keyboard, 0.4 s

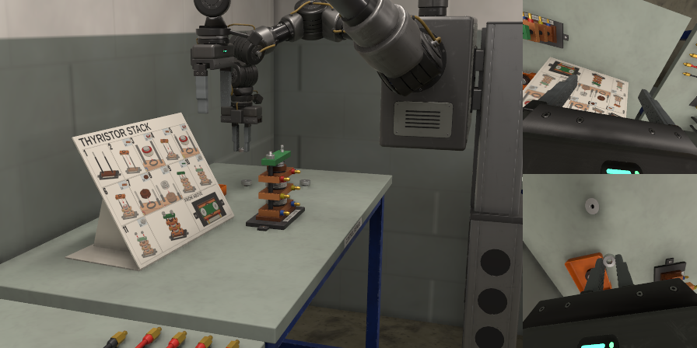R -59 349 1908, -1 100 0, 94 1 -34, 21. L -96 159 1365, 0 100 0, -32 0 -95, 110. Base. Camera 487, 0 22 98, 100 0 0

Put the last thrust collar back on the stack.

R> d31 r66 s61 x21
